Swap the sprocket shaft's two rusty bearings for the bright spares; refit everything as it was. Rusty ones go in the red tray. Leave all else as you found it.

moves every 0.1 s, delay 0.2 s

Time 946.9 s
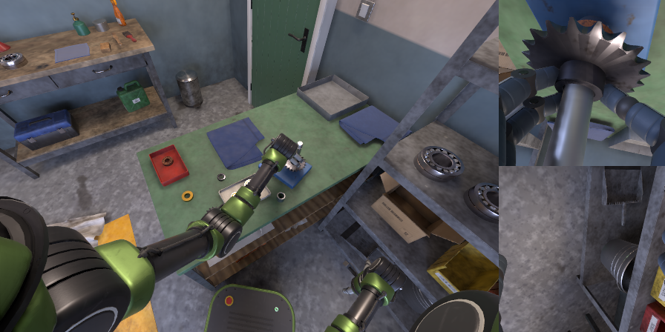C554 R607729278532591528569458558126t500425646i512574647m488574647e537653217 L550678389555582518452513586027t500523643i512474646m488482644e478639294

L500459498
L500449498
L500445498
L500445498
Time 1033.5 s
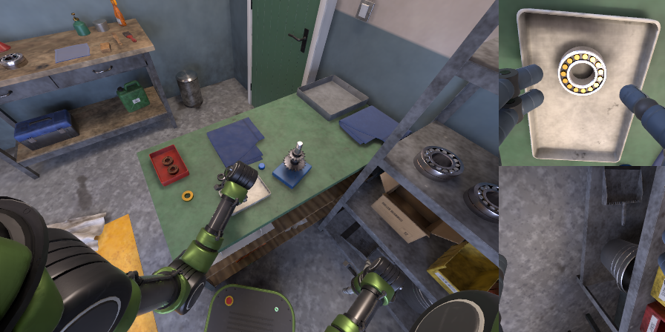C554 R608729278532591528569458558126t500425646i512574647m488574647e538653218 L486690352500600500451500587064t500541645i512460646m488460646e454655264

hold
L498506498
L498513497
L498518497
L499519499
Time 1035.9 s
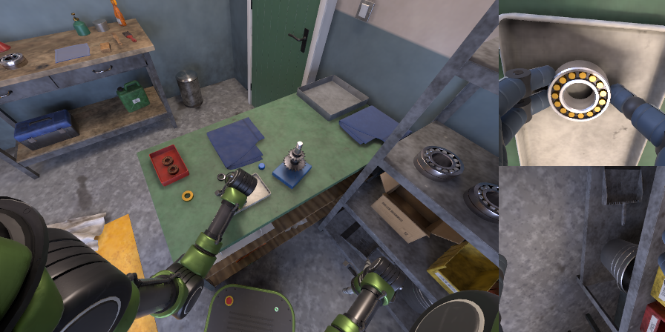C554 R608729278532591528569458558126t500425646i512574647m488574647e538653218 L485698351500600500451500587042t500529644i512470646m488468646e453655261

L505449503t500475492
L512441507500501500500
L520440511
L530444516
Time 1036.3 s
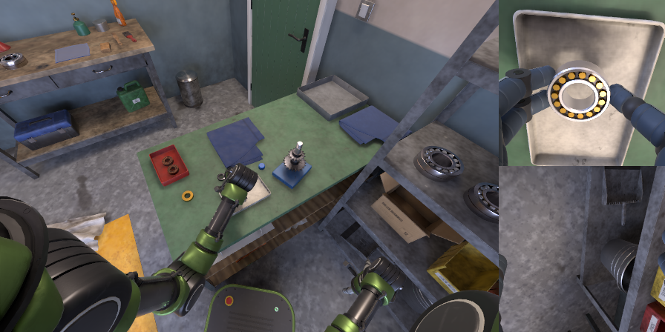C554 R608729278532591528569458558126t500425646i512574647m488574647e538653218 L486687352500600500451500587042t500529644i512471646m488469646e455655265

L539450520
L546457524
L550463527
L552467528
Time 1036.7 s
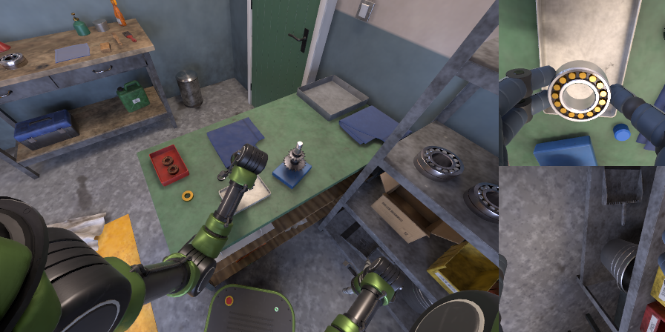C554 R608729278532591528569458558126t500425646i512574647m488574647e538653218 L498668359500600500452500587042t500529644i512471646m488469646e465650278

L553469528500501499500
L553469528
L552469529
L552469529
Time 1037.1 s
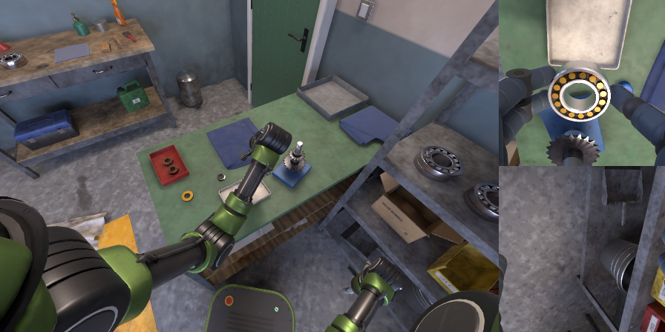C554 R607729278532591528569458558126t500425646i512574647m488574647e537653218 L513659367500600500452500588042t500529644i512471646m488469646e478641291

L552469529501501500500
L553469528
L553470528
L551476528
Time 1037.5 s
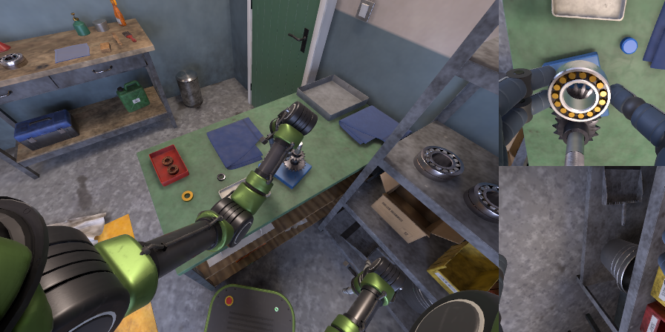C554 R607729278532591528569458558126t500425646i512574647m488574647e537653218 L533648378500600500453500588042t500529644i512471646m488469646e490627302

L547485525
L532500518
L517511509
L505512502
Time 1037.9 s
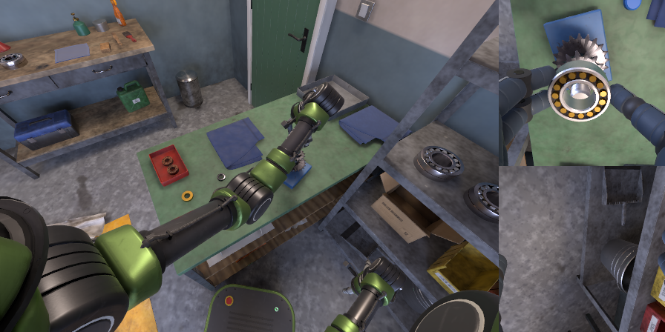C554 R607729278532591528569458558126t500425646i512574647m488574647e537653217 L548642387499600500453500588042t500529644i512471646m488469646e501610310

L500507499
L499502499
hold
hold
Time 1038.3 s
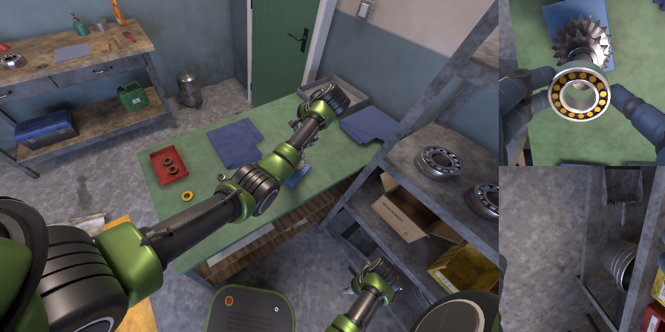C554 R607729278532591528569458558126t500425646i512574647m488574647e537653217 L550646388500600500453500588042t500529644i512471646m488469646e502609310

hold
L498499499500500499500
L496501500499500498500
L495504500
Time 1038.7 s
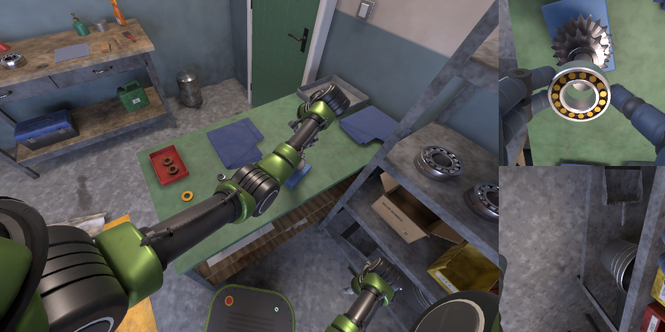C554 R607729278532591528569458558126t500425646i512574647m488574647e537653217 L550646388500600500453500588042t500529644i512471646m488469646e501609310

L496506500498500498500
L497506500
L498506499
L499505499
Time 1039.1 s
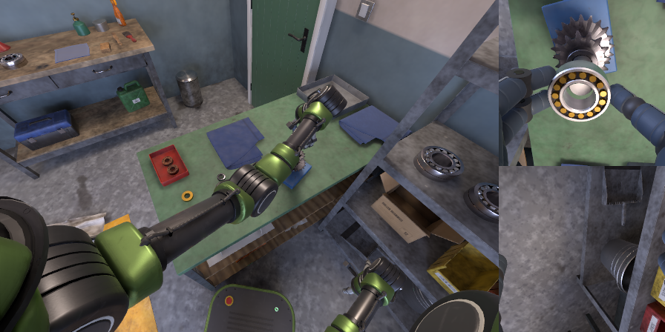C554 R607729278532591528569458558126t500425646i512574647m488574647e537653217 L550648388502600498453502588042t500529644i512471646m488469646e500610310

hold
hold
hold
L498508499
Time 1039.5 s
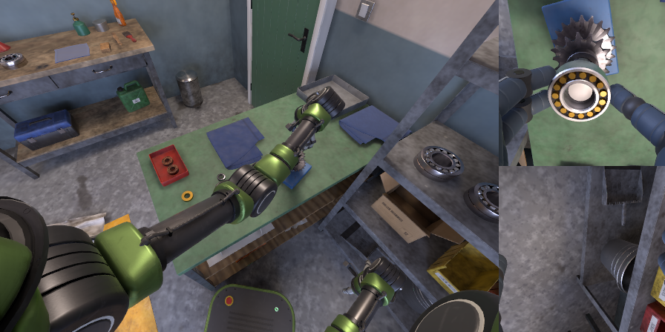C554 R607729278532591528569458558126t500425646i512574647m488574647e537653218 L550650388502600498453503588042t500529644i512471646m488469646e500610310

L498517499
L498525499
L499526499
L499522499
L499516499
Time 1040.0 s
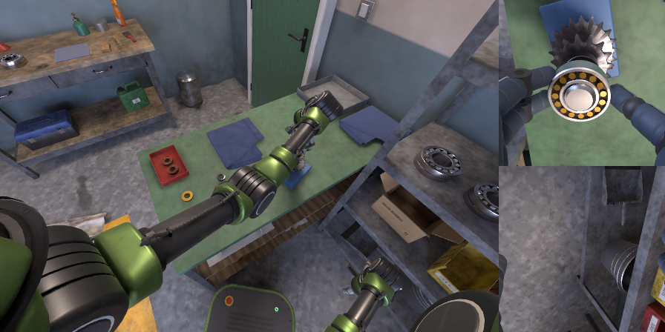C554 R607729278532591528569458558126t500425646i512574647m488574647e537653217 L550657388502600498453503588042t500529644i512471646m488469646e499612309

L499509499
hold
hold
hold
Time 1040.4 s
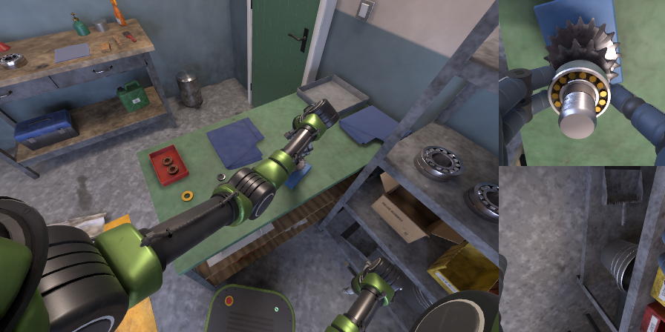C554 R607729278532591528569458558126t500425646i512574647m488574647e537653218 L550661388502600498453503588042t500529644i512471646m488469646e499612309

Lt500487497i500511497m500513497
L498498499t500500501i500501500m500501500
Lt500501500i500499500m500499500
L498496499t500502500i500497500m500497500
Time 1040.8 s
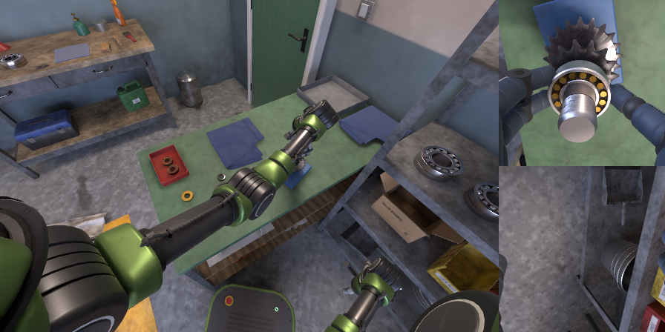C554 R607729278532591528569458558126t500425646i512574647m488574647e537653218 L550661388502600498453503588045t500531645i512470646m488468646e499612309

L499488499t500503499i500496500m500496500
L499477499t500507500i500492500m500493500
L499465499t500507500
L497458498t500505501m500497500
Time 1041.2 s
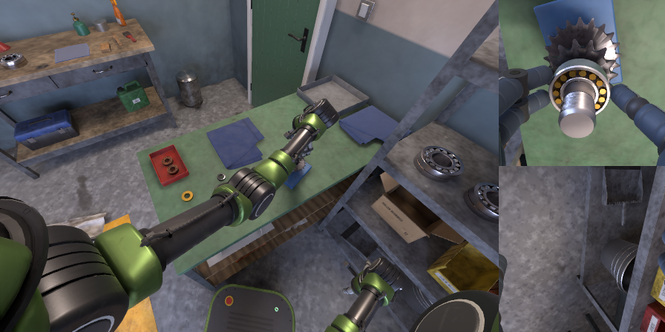C554 R607729278532591528569458558126t500425646i512574647m488574647e537653218 L550658388502600498453503588053t500535644i512466646m488464646e499612309

L488457495t500503501
L475461492500499500500
L458478488500498501500
L444496484500498501500
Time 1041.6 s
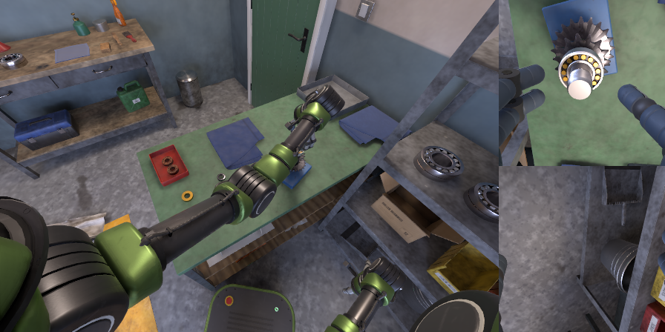C554 R607729278532591528569458558126t500425646i512574647m488574647e537653218 L547645387502600499453502588062t500540646i512461646m488461646e499612310

L436511481500497501500
L432517480
L432520479500497500500
L432521480500497501500
